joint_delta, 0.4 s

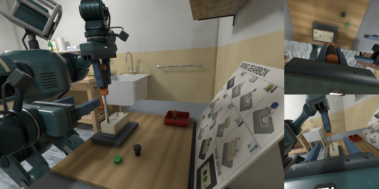R joints 68 87 -78 104 1 63 -100, 412 -263 1050, 17 99 0, 99 -17 0, 76. L joints 110 -15 -81 56 103 -103 -118, 423 -148 1081, 2 0 -100, -22 -97 -1, 29. Torso joints 335. Base. Camera 641 -580 1159, -20 94 -26, 98 20 -6

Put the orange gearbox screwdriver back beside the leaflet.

R499500499500500500498500 L514494509479505487517472 B500500500
